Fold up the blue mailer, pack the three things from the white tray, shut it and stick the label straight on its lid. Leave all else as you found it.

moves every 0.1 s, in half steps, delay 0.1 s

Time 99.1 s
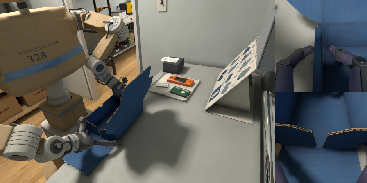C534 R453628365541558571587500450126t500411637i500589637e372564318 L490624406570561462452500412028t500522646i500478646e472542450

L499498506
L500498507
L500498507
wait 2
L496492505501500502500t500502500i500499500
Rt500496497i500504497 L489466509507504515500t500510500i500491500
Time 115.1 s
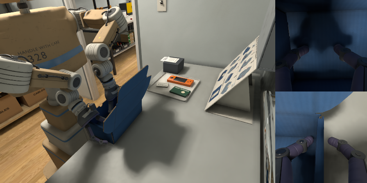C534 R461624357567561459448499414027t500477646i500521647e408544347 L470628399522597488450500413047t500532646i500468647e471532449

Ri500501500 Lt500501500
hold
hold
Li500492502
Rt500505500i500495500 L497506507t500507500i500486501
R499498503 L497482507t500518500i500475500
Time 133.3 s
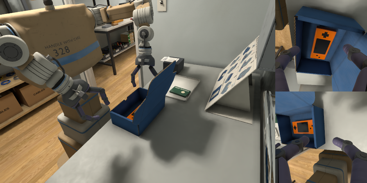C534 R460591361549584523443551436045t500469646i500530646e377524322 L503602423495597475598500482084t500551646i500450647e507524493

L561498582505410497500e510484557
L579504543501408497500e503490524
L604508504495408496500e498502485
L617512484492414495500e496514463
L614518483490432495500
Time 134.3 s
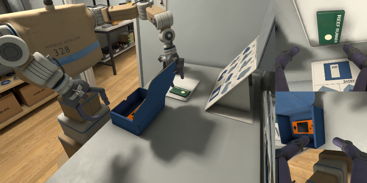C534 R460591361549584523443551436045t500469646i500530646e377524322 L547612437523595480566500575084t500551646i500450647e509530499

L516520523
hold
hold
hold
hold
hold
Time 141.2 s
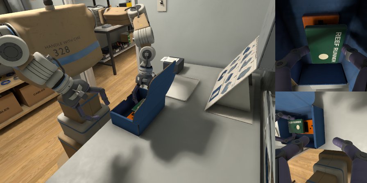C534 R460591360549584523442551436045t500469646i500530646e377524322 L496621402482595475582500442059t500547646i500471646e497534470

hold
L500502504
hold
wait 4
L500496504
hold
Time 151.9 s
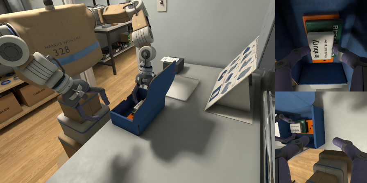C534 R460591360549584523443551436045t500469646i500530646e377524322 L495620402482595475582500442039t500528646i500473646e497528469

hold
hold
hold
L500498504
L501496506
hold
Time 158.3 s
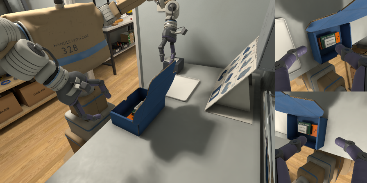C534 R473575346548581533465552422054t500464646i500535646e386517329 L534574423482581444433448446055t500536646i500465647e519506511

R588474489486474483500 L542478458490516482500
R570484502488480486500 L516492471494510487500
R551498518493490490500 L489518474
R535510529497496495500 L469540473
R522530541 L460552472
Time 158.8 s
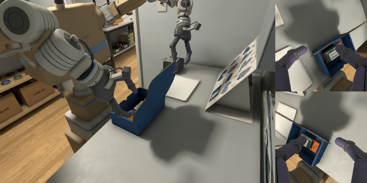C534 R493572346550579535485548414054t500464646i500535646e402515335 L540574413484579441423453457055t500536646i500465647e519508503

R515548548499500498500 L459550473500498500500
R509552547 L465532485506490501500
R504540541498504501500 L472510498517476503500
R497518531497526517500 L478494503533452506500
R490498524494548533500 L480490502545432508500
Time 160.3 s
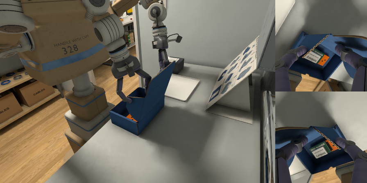C534 R495581367533595503408532477053t500466646i500536646e417510347 L523581407503592460513460409055t500536646i500464647e516508493

R484496484575512443500t500497500 L507498517422488550500t500500501
R482500481575516443500 L508502519423484547500t500499500
R483504483568518447500t500501500 L509506520433482540500t500499500i500502500
R483508483560520450500i500498501 L508510519444480535500
R484510484552524459500 L508510514456478531500i500502501
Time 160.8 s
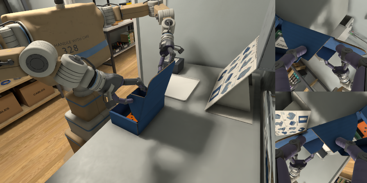C534 R493580364572554543434572522057t500463646i500536646e383540327 L525581410484548414546427450055t500536646i500464646e523537526

R488510486545526471500 L507510510467476533500
R498510490544518493500i500499500 L510510503486488542500
R504512492548504513500 L510512498502502555500
R510516490557492533500 L513516491516512567500
R513520491564484546500 L510520490523516574500
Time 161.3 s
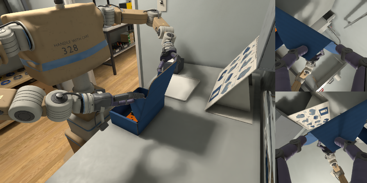C534 R492583361582529549444558559053t500464646i500534647e379551328 L528583411479529407577446466053t500536646i500467647e522546527

R514518495558482547500i500501500 L505516489523516564500i500498500
R511514502544482538500i500502500 L500510490521516547500
R507506507523480523500 L496504491511520522500
R507498510505474504500 L492496489500526503500i500498501
R506490513490470485500 L489490488488530484500i500498501
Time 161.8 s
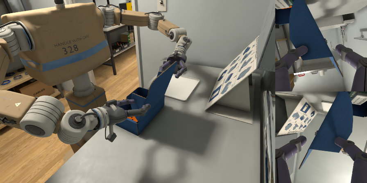C534 R495587361561528574421513560055t500464646i500535647e397549332 L528587408450528418582487445054t500536646i500465646e523547510

R508486514483468473500i500501500 L489488488480532475500
R504488512487478478500i500501500 L491490494483522480500
L493494497i500499500
hold
hold
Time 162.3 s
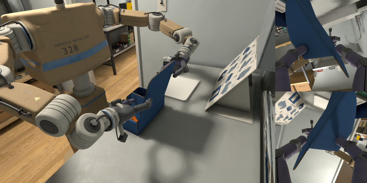C534 R496586362552527581415528546056t500464646i500536646e405546335 L527586407441527424571472435056t500536646i500464647e522545502

R500496503499500498500
R498494504494500492500t500505500i500495500 L494494502495498493500t500495500i500505500
R496488508484500477500i500495500 L488488501485498479500
R494490512485506479500t500505500 L486490500485492479500t500495500i500505500
R495498513499516498500t500506500i500495500 L486498500500482500500t500499500i500505500
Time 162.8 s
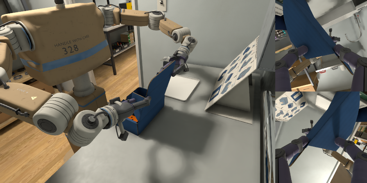C534 R496585363556528578420540544049t500468646i500534647e400546333 L526585407446528421569460439049t500532646i500466647e523545507

R498506511514524520500t500506500 L489506498515476521500t500501500
R501510512519526531500t500503500i500495500 L488510494523476530500t500501500i500506500
R506510515523522540500t500499499i500495500 L488510486530480535500i500506500
R510512518528512546500i500495500 L487512482537486542500i500505500
R515514518531506551500i500496500 L488512479538492547500i500505500
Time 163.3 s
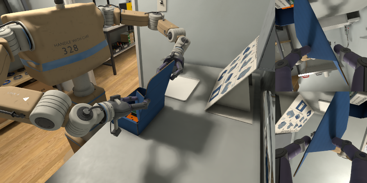C534 R497588366561532572422508562040t500471646i500527646e397550332 L523588404452532418585494448042t500533646i500474647e523547509

R517514517534506552500i500499500 L491512480536494548500t500497499i500504499
R518510515530508543500t500506499i500493498 L493510480528494539500t500494499i500508498
R515504511517508525500 L496504483515492521500t500494499
R510500508503506508500 L498500490505492504500
R505498504498504501500t500505499i500493499 L499498496i500503499
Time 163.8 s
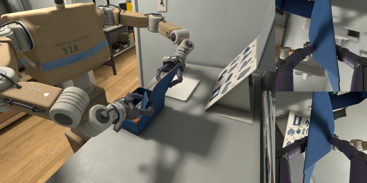C534 R501591369556534576429473565031t500474645i500523645e407549337 L523591399448535422585527455031t500527645i500480645e522547500

Rt500505499i500493499
Rt500506499i500492499 L500498500500500500500
R498498501t500508499i500491498
Rt500509498i500490497
Rt500510498i500490497
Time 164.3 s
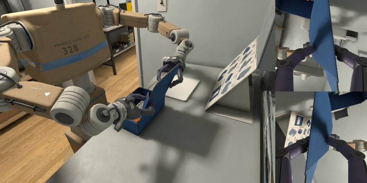C534 R502591369556535575429473565018t500480645i500515644e407549337 L523591399448535422586526455030t500526645i500480645e522547500

Rt500510497i500489497
Rt500510497i500489497
Rt500510497i500489496
Rt500510497i500488496
Rt500510497i500488496
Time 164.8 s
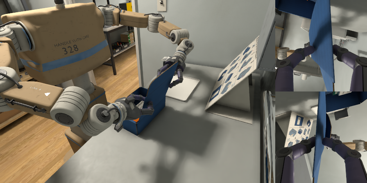C534 R502591368556535575429473565004t500488643i500508643e407549337 L523591399448535422586526455030t500526645i500480645e522547500

Rt500510497i500487495
Rt500506499i500493498
Rt500505499i500494498
Rt500506498i500492497
Rt500509496i500489495
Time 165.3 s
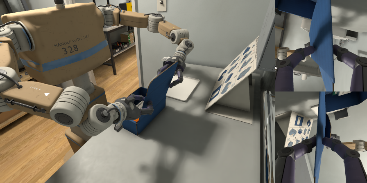C534 R502591368556535575429473565004t500488644i500508644e407549337 L523591399448535422586526455030t500526645i500480645e522547500

Rt500507497i500491496
Rt500505498i500494498
hold
Rt500506497i500492496
Rt500508496i500489494
Rt500511495i500486493
Rt500505498i500494498
hold
hold
Rt500508497i500491496
Rt500505498i500494497
Rt500507498i500492497
hold
hold
Rt500509496i500489495
Rt500511495i500486493
Rt500513494i500483492
Rt500507497i500491497
Ri500492497
hold
Rt500509496i500489495
Rt500511495i500486493
Rt500513494i500483492
Rt500508497i500490496
Rt500506497i500493497
Rt500508497i500491497
Rt500510496i500488495
Rt500507497i500492497
Rt500509496i500489495
Rt500511495i500486493
Rt500513494i500483492
Rt500512494i500485492
Rt500507497i500493497
hold
hold
Rt500509496i500489495
Rt500511495i500486494
Rt500513494i500483492
Rt500508497i500490496
Rt500506497i500493497
hold
Rt500507497
Rt500508497i500492497
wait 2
Rt500509496i500490496
Rt500508497i500491497
hold
Ri500490496
Rt500511495i500487494
Rt500513494i500484492
Rt500512494i500485493
Rt500507497i500492497
hold
Rt500508496i500490496
Rt500511495i500487494
Rt500513494i500484493
Rt500508497i500491497
Ri500492497
Rt500509496i500490496
Rt500511495i500487494
Rt500513494i500484492
Rt500515493i500481491
Rt500511495i500488494
Rt500507497i500492497
Rt500508496i500491496
Rt500511495i500487494
Rt500513494i500484493 L502494506493506490500
Rt500511495i500486494 L509488513483518475500
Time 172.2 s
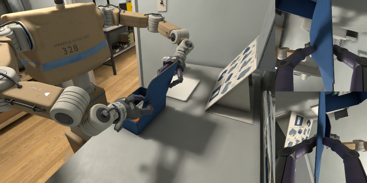C534 R502591368556535575429473565003t500489645i500508645e407549337 L523591399448535422586526455030t500526645i500480645e522547500

Rt500508497i500492497 L510488510486520483500
L502498496508508514500
L495504486520496528500
L494504485515492518500
L495500489506494505500t500497500i500505500
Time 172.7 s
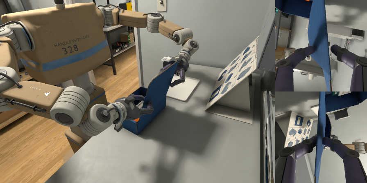C534 R502591368556535575429473565003t500489645i500508645e407549337 L525591398442534426581529450029t500526645i500481645e520546491

L498498497502496499500
L497498500t500497500
Rt500510495i500489495 L498498501t500497499i500505499
Rt500508496i500492496 Lt500497500i500505499
Rt500509496i500491496 Lt500497500i500505499
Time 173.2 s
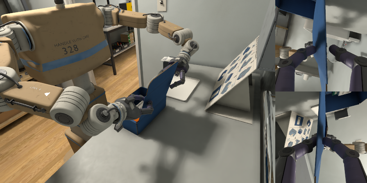C534 R502591368556535575429473565003t500489645i500508645e407549337 L525591397443535425582529451021t500522644i500484645e520546491

Rt500508497i500492497 Lt500496500i500506499
L497498502t500496499i500508498
Lt500495499i500510497
Lt500494499i500510497
Rt500508496i500490496 Lt500494499i500510497
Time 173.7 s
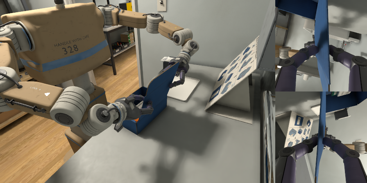C534 R502591368556535575429473565003t500489645i500509645e407549337 L525591397444535425582529451010t500516644i500490644e519546491

Rt500509496i500488495 L495496503t500494498i500510496
Rt500509495 Lt500492498i500511496
R497496502t500510495i500486494 Lt500491497i500511495
L495496503t500490497i500512495
R497496502t500510496 Lt500490496i500513494
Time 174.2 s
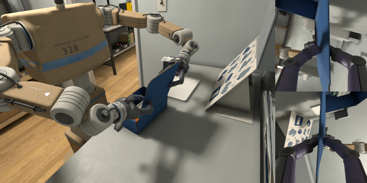C534 R502591369556535575429473565003t500489644i500509645e407549337 L525591397444535425582529451004t500514644i500494644e520546491

Lt500491497i500512496
Li500512495
hold
R498496504500498500500 L494498502500498500500t500490495i500513493
R501498502500494500500 L491498504500492500500
R504498499500490500500i500485494 L489498508500488500500t500488495i500515493
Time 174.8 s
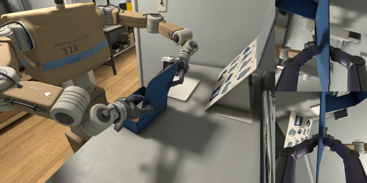C534 R502591369555535576428473564003t500490645i500509645e409549338 L525591397445535424584529453003t500514644i500494644e520546494

R508498497500486500500t500513494i500481491 L487498509500486500500t500485494i500518491
R506496498499488498500t500515492i500477488 L489496508500488500500t500488495i500514494
R502494499499494498500t500518490i500474485 Lt500489496i500512495
Rt500520489i500471483
Rt500517491i500475486 Lt500488495i500514493
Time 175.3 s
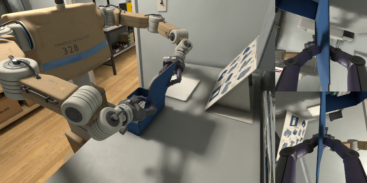C534 R503591368549534580423474558002t500490645i500509645e417546344 L523591399451535420587529460003t500514645i500494645e522549502

R497496502t500511495i500484493
Rt500509496i500486494 Li500515493
Lt500486494i500517492
R498496504498502501500t500507497i500489496 Lt500490496i500512494
R499494506499512506500t500502499i500497499 L500494497502502499500t500498499i500503499
R499492506500518507500t500499500i500501500 L506490501503504498500t500502500i500498500
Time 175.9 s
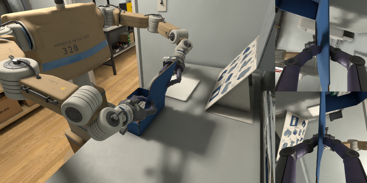C534 R504591367549535579424474559003t500489645i500509646e416546343 L523591399451535420587529460003t500514645i500494644e522548501

R491492501501514504500t500497500i500504500 L509490516t500504500i500497500
R481494491t500494500i500508500 L519492541t500506500i500490500
R467494470t500480500i500522500 L537494570t500520500i500475500
R454494452t500470500i500536499 L545496585500502500500t500533499i500459499
R452494448t500473499i500535498 L536504582t500538499i500457500
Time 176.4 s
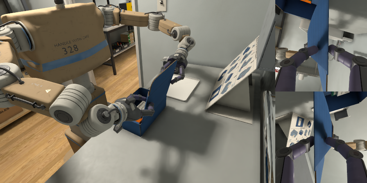C534 R499590363555537575430471565032t500474646i500523646e407546337 L530590409450537421587529459035t500529646i500478645e523545507

R455488451t500487500i500516500 L516520567497500500500t500528500i500465500
R470468447t500498500i500501500 L488552545489498495500i500481501
R489446446492496496500i500495501 L469580529481496491500t500507501
R517430461473490482500 L461588520476494490500
R543414475449484470500 L464580518477496492500t500501500
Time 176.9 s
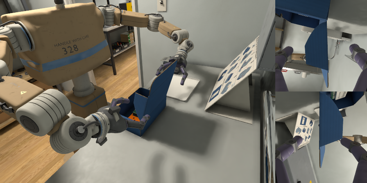C534 R493582348555538575428476565072t500456646i500544646e408537336 L530602421453531418588521458112t500565646i500436647e520556519

R566402486435480463500 L476542512487498495500t500499500
R576396493431482465500 L485512506
R564416514448492478500 L489496505
R551436535465502488500 L489496505
R554452552475506496500 L489496505
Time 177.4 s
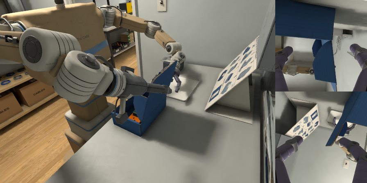C534 R510560347558558558420526554070t500456646i500543646e417518345 L525610424455526415589515457111t500564646i500436647e518561523

R562462564479506498500 L488494504
R574472578480504497500 L489494505
R569482574485504496500 L489494505
R539490546 L489496505
L490496502
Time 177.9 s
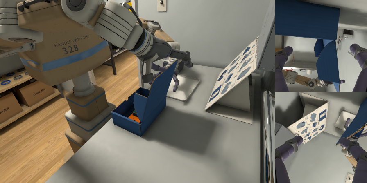C534 R527553363561565546423537551070t500456646i500543646e429514359 L523610425455526415589515458111t500564646i500436647e518561525

hold
L494496499
L496496501
hold
hold
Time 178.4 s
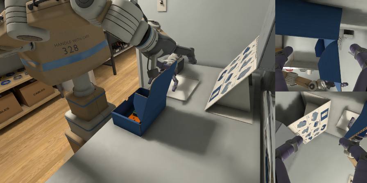C534 R528553363562565545423537552070t500456646i500543646e429514359 L522610425455526415589515458111t500564646i500436647e518561526

hold
R490500500 L496496498
R488500501
R490500500 L496496498
hold
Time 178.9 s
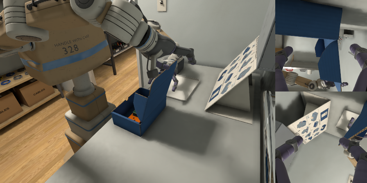C534 R527553363562564545423537552070t500456646i500543646e428514358 L522610425455526415589515457111t500564646i500436647e518561526

hold
R500498510497502500500 L493498497498500501500
R533498547490504497500 L484504484497500502500
R567498588482506495500 L477510470492500503500
R570506593480508497500 L473510465492500503500
